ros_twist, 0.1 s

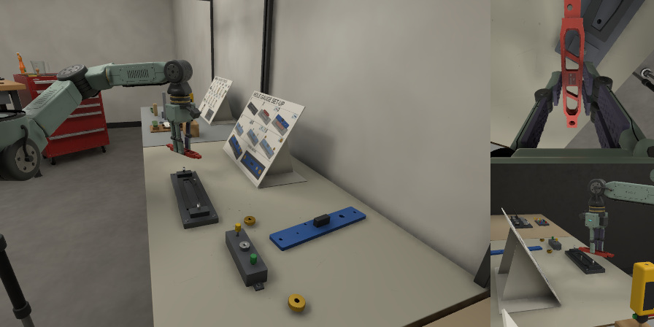R 685 45 913, 0 1 -100, -94 -34 0, 25. Camera 425 -815 1206, 47 80 -37, 86 -50 2

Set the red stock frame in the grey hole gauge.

twist: {linear: {x: -0.070, y: -0.268, z: -0.023}, angular: {x: 0.01, y: 0.03, z: -0.93}}
gripper: {position: 0.000}
